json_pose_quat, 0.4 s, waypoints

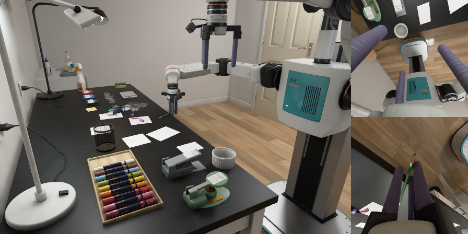R 495 -575 -3, 0 0 -100, -100 0 0, 26. L 592 -39 373, 0 0 -100, 0 -100 0, 116. Camera 1068 628 488, -41 -84 -36, -90 44 0
{"right": {"position": [0.495, -0.575, -0.003], "rotation": [0.001, 0.707, -0.707, -0.002], "gripper": 0.026}, "left": {"position": [0.592, -0.039, 0.373], "rotation": [0.001, -1.000, 0.000, 0.001], "gripper": 0.116}}

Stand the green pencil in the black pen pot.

{"right": {"position": [0.495, -0.575, -0.002], "rotation": [0.000, 0.707, -0.707, 0.002], "gripper": 0.008}, "left": {"position": [0.591, -0.039, 0.373], "rotation": [0.001, -1.000, 0.000, 0.000]}}
